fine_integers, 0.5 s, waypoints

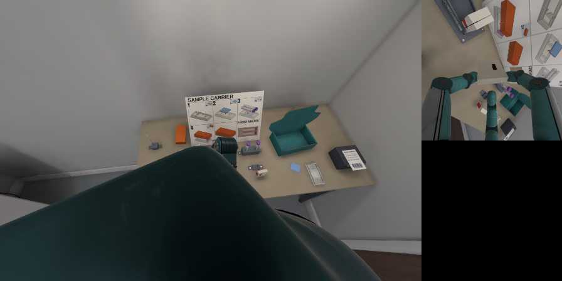R 246 352 967, 39 39 -84, 87 16 47, 45, tips 0 -36 152, 31 18 152, -18 10 148. Base. Head 64 60. Camera 59 60 1690, 22 45 -87, 90 -44 0
24572,35203,96696,17929,23322,8675,4486,0,-3551,15188,3100,1790,15211,-1809,1045,14832,0,0,0,11178,10473

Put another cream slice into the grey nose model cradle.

23244,42879,99048,10085,26898,11934,2993,0,-2423,14883,1710,996,14799,-1816,1041,14777,6,-1,1,11172,10474
